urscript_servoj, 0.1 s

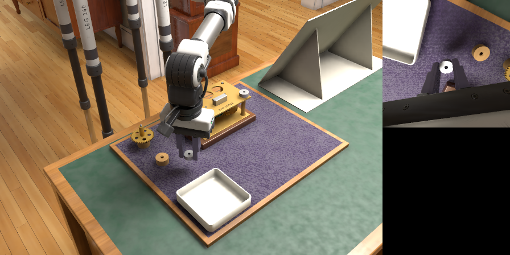R joints -17 92 95 71 87 86 -3, 833 -199 63, -1 0 -100, -78 -63 0, 23. Torso joints 606. Base. Camera 1427 -560 697, -66 41 -63, 56 83 -4
servoj([-0.2920, 1.5985, 1.6654, 1.2387, 1.5104, 1.4962, -0.0520])
rq_move(201)
set_torso([0.606])
set_base([0.000, 0.000, 0.0000])

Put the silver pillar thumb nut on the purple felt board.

servoj([-0.2777, 1.5621, 1.6900, 1.2133, 1.5400, 1.4556, 0.0261])
rq_move(255)
